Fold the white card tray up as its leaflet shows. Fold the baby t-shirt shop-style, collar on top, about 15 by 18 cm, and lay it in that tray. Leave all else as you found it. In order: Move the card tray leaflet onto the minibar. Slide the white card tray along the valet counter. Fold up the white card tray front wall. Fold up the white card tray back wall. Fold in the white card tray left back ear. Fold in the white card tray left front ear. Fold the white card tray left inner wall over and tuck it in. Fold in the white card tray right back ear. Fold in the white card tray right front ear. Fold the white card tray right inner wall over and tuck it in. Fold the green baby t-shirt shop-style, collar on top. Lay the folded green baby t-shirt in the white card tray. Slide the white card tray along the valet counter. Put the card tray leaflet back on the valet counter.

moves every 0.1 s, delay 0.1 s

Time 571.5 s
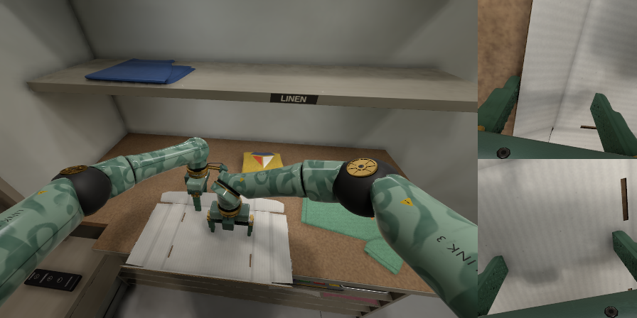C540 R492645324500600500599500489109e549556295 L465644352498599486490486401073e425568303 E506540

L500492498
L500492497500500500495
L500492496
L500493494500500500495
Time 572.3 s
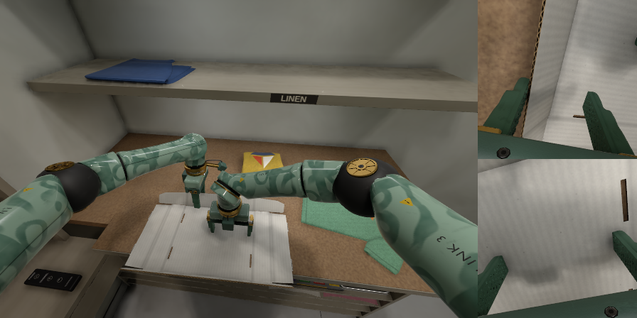C540 R492645324500600500599500490109e549556295 L464638349498599486490486401056e421565303 E506540

L500496495
L501498495500500500495
L501499496
L501499497499500500495
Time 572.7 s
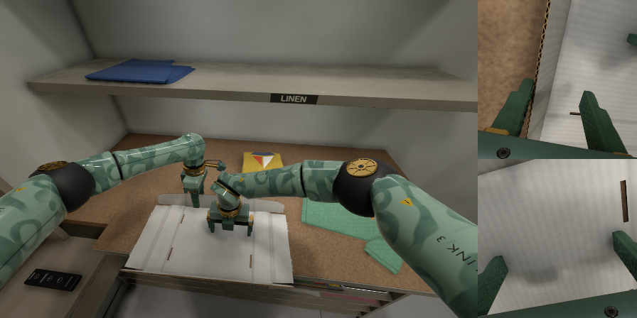C540 R492645324500600500599500490109e549556295 L464637348498599487490487401049e419565302 E506540

hold
L501500498499501500495
hold
L501501498499500500495
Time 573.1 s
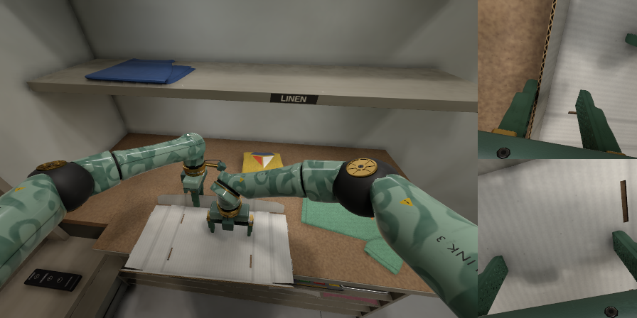C540 R492645324500600500599500490109e549556295 L464637348498599487490487401041e419564303 E506540

hold
L501501498500500500495
hold
L501501498499501499497
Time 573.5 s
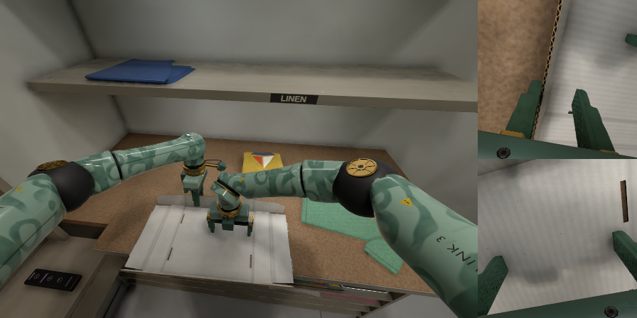C540 R492645324500600500599500490109e549556295 L464637348498599487491487401033e419564303 E506540

L500502497499500499507
L498503497499498499500
L497502495499498497500
L497501492500499496500
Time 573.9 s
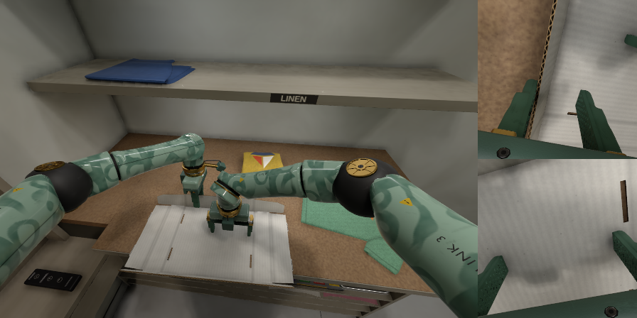C540 R491645324500600500599500490109e549556295 L463637347500599487492487401041e416565302 E506540

L498500490502500495500
L498500489504500495500
L498501489506499495500
L499500490506499495500
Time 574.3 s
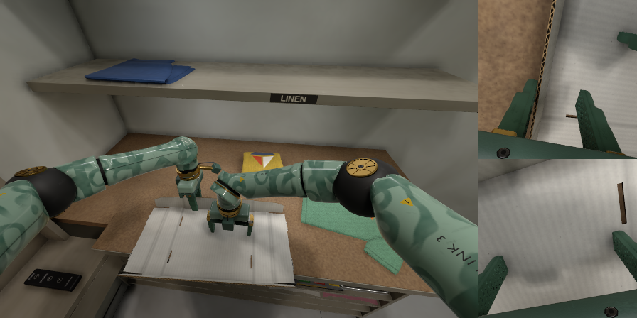C540 R492645324500600500599500490109e549556295 L463637343507599492492492401041e408566298 E506540

L500501490505500495500
L500502491503500495500
L500503490501500496500
L499505490
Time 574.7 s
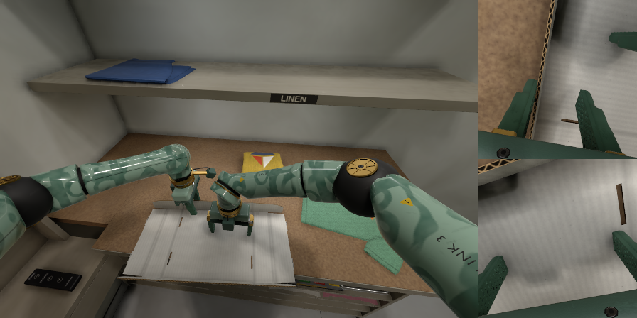C540 R492645324500600500599500490109e549556295 L463637340515599499493500400041e401567294 E506540

L499506490
L499508490
L499508491e498500499
L499509492
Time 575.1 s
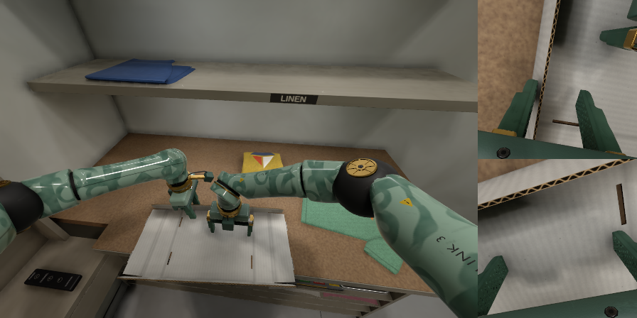C540 R492645324500600500600500490109e549556295 L462639337516599500492501400041e399567293 E506540

L499509494
L500508495
L500507495
L500507496
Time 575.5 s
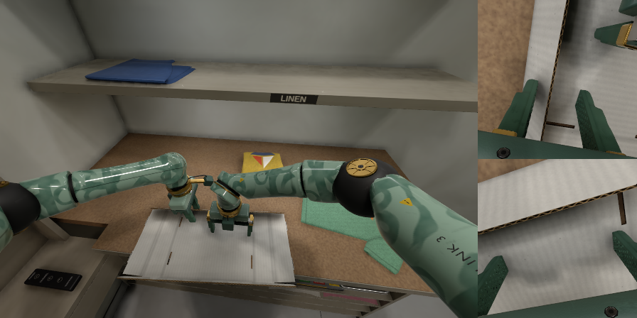C540 R492645324500600500599500490109e549556295 L462640336516599500492501400041e399568293 E506540

L500506497
hold
hold
L500504499499498500494
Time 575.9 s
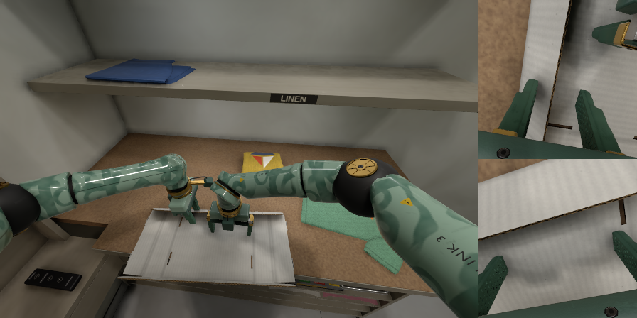C540 R492645324500600500599500490109e549556295 L462641335516599500492501400040e399568292 E506540

L500503499499496500500
L500504496499497500500
L500506493
L500508491
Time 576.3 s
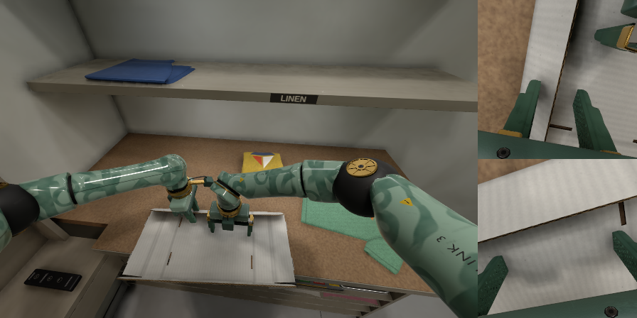C540 R492645324500600500599500490109e549556295 L462641335516599501496502400036e398568292 E506540

L500509490
L500511490
L500513489
L500515489
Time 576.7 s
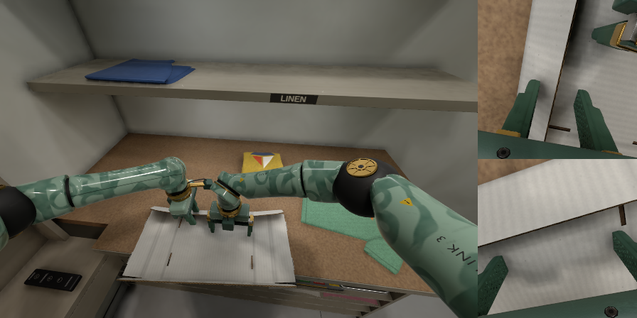C540 R492645324500600500600500490109e549556295 L462641334516599503496504400037e397568291 E506540

L499516489496500500506
L499516489
L499516489
L499516489494500501500
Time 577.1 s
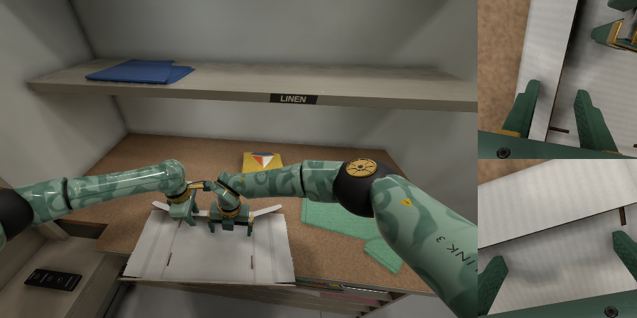C540 R491645324500600500600500490109e549556295 L462642333516599505496505400037e397569291 E506540

hold
hold
hold
hold
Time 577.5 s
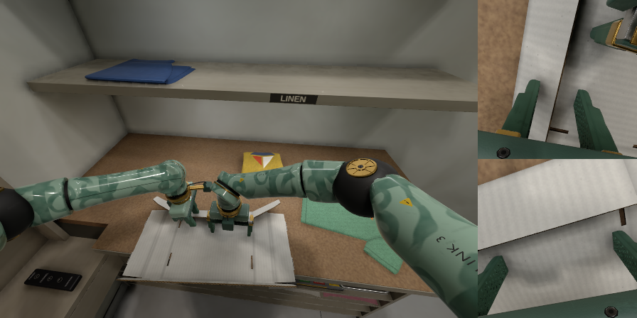C540 R491645324500600500600500490109e549556295 L462642333516599505496505400037e397569291 E506540

hold
L500508492
L500502494
L500497498
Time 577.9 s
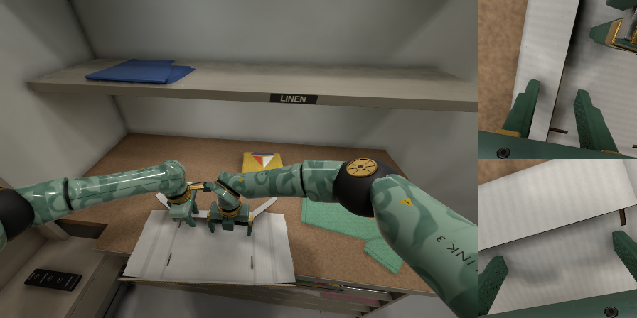C540 R492645324500600500600500490109e549556295 L462642333515599503496503400036e397569291 E506540

L500493502
L500491506
L501490509499500500510
L501492510
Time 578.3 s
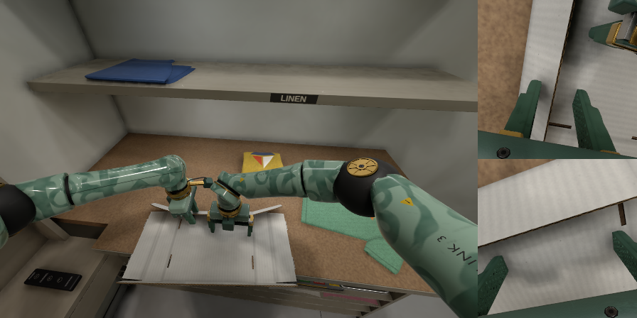C540 R492645324500600500599500490109e549556295 L462639334515599500497501400034e398567293 E506540

L501493512
L501495512500500500489
L501497511
L500499511500500502500
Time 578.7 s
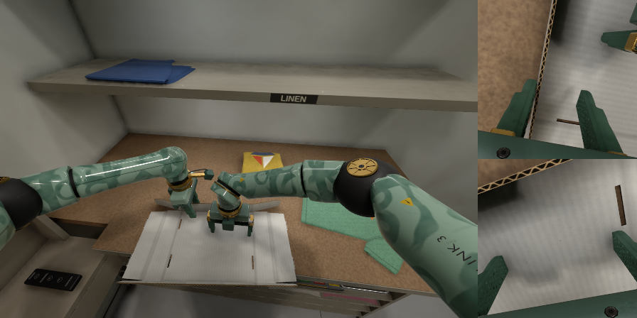C540 R492645324500600500599500490109e549556295 L463636339515599500497500400034e401566294 E506540

L499499511500500505506
L499499510500500506500
L498498508500500506506
L496497506500500505500
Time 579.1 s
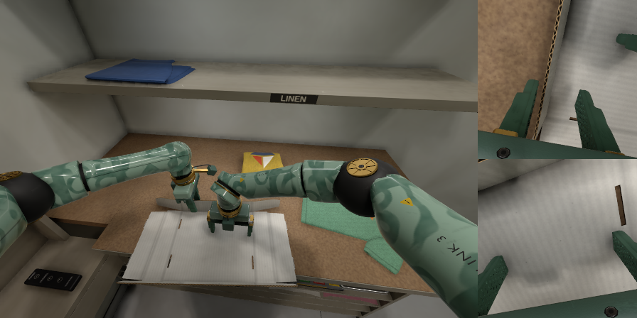C540 R492645324500600500599500490109e549556295 L462636343509600500496500400046e405565297 E506540

L496495504500500504500
L498496502500500503500
L499499501
hold
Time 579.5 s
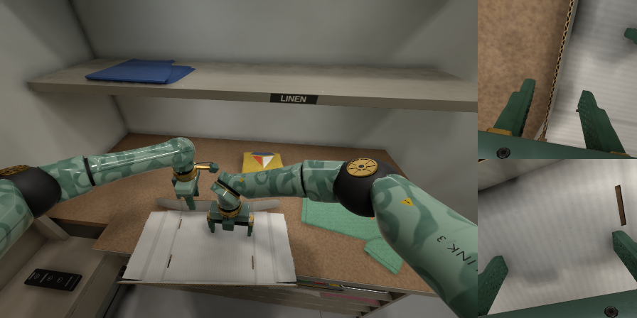C540 R492645324500600500599500490109e549556295 L461634345503600500496500400046e407563299 E506540

hold
L499497501500500500496
L498494501500500500484
L495491502
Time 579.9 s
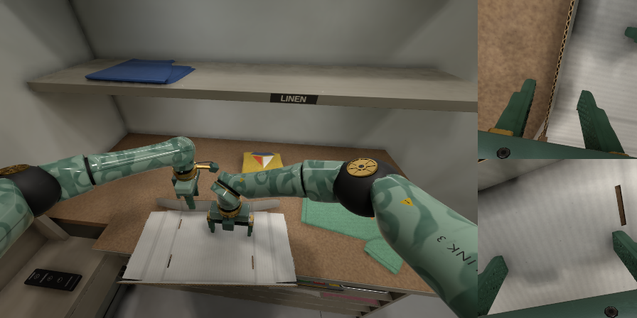C540 R492645324500600500599500490109e549556295 L461633345503600500496500400030e406563299 E506540

L491489503500500500492
L485491505500499500500
L479495508500499501493
L475498510
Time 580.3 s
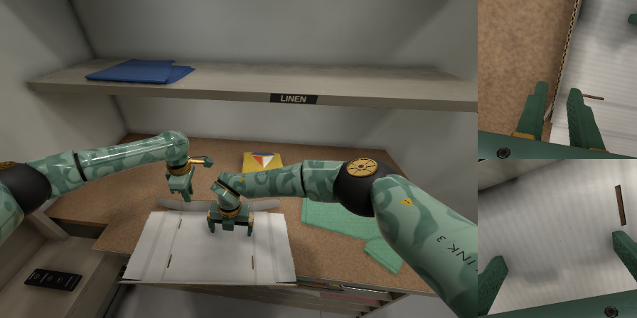C540 R492645324500600500599500490109e549556295 L454629347502600500497500400015e403560298 E506540

L474500511500499501494
L474502511
L475502511500499501492
L476504510
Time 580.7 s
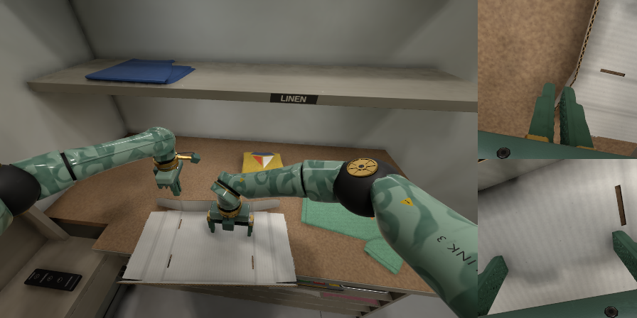C540 R492645324500600500599500490109e549556295 L443630352501600500499500400000e400560296 E506540

L479508508500499501500
L486515505
L492520503
L497522501
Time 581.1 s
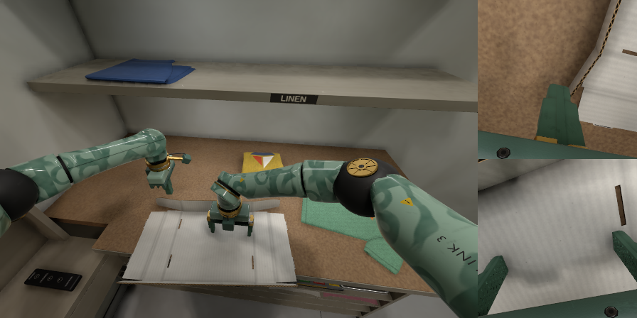C540 R492645324500600500599500490109e549556295 L437636354500600500499500400000e400563295 E506540

L499521500
L500515499
L501509500
L500505500
